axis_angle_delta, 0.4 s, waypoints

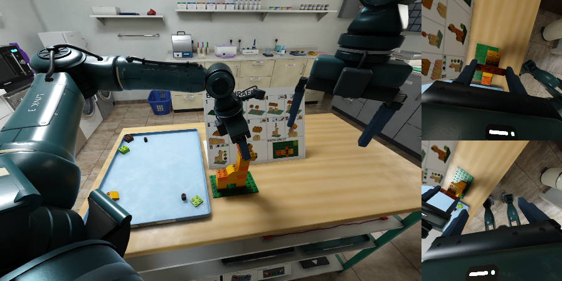R 444 6 316, 0 0 -100, 0 -100 0, 110. L 467 170 182, 24 -27 -93, -75 -66 0, 63. Base. Camera 103 47 483, 68 43 -59, 54 -84 0

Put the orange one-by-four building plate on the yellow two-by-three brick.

right position: 0.0 0.0 0.0
left position: 0.0 -0.1 -0.3; gripper: 5.3
base: 0.0 0.0 0.0
